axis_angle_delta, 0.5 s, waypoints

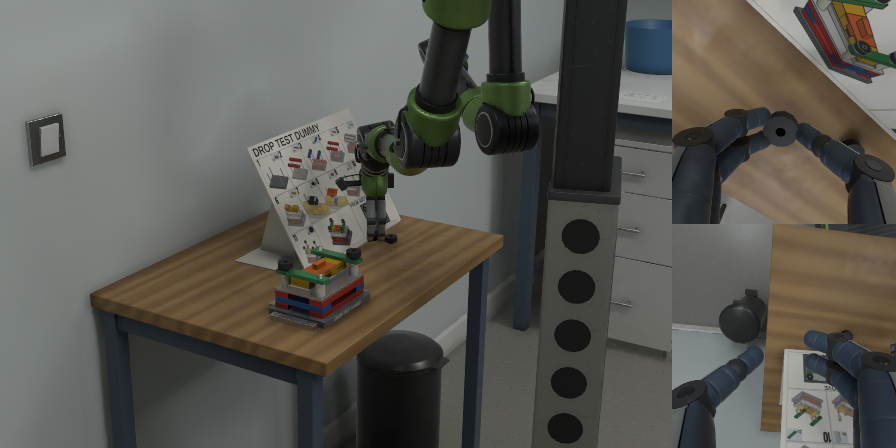R 216 -510 212, 0 0 -100, 11 99 0, 35, tips 0 -27 146, 12 26 147, -12 26 147. L 329 -282 61, -1 3 -100, 31 -95 -3, 19, tips 0 18 144, 12 -20 146, -12 -18 146. Base. Camera -142 1820 848, 24 -91 -34, -97 -26 0

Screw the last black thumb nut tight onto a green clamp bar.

right position: 0.0 0.0 0.0; gripper: 3.6; thumb: 0.0 0.0 0.0; index: 0.0 0.0 0.0; middle: 0.0 0.0 0.0
left position: 7.1 15.7 8.4; rotation: -0.01 -0.02 1.00 16.5; gripper: 0.5; thumb: 0.0 -1.5 -0.6; index: 0.0 1.6 -0.6; middle: 0.0 1.3 -0.5
base: 0.0 0.0 0.0
